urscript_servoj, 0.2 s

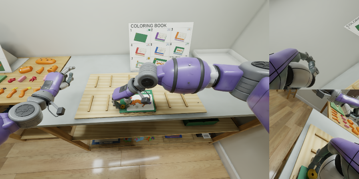R joints 106 33 -93 111 76 -48 -3, 430 38 42, 0 -1 -100, 17 99 -1, 17, tips 15 31 124, 24 63 125, 7 62 124, -10 41 57. L joints 59 79 -60 121 -44 -40 117, 553 294 115, 75 -8 -66, -66 7 -75, 0, tips 33 -78 95, 29 -110 121, 5 -40 64, -10 -38 59. Torso joints 383. Base. Head -3 49. Camera 179 -5 458, 65 -4 -76, -6 -100 0
servoj([1.8462, 0.5815, -1.6265, 1.9303, 1.3344, -0.8296, -0.0441]) # right
rq_move(211) # right
set_thumb([0.015, 0.031, 0.124]) # right
set_index([0.024, 0.063, 0.125]) # right
set_middle([0.007, 0.062, 0.124]) # right
set_ring([-0.010, 0.041, 0.057]) # right
servoj([1.0280, 1.3763, -1.0482, 2.1039, -0.7650, -0.6901, 2.0368]) # left
rq_move(255) # left
set_thumb([0.033, -0.078, 0.095]) # left
set_index([0.029, -0.110, 0.121]) # left
set_middle([0.005, -0.040, 0.064]) # left
set_ring([-0.010, -0.038, 0.059]) # left
set_torso([0.383])
set_base([0.000, 0.000, 0.0000])
set_head([-0.0604, 0.8620])

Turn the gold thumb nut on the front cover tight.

servoj([1.7767, 0.5844, -1.5883, 2.0732, 0.8898, -0.9844, 0.6246]) # right
rq_move(251) # right
set_thumb([0.017, 0.042, 0.121]) # right
set_index([0.023, 0.057, 0.123]) # right
set_middle([0.006, 0.058, 0.123]) # right
set_ring([-0.010, 0.042, 0.057]) # right
servoj([1.0271, 1.3754, -1.0490, 2.1030, -0.7660, -0.6906, 2.0374]) # left
set_thumb([0.032, -0.078, 0.095]) # left
set_head([-0.0618, 0.8618])
